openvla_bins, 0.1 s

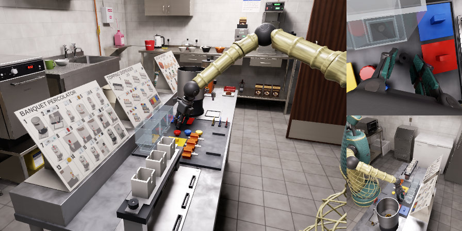R 40 41 1387, -25 78 57, 69 -27 67, 42. Base. Camera 614, 0 -93 -38

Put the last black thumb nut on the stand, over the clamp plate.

127 131 130 128 128 128 97 128 128 128
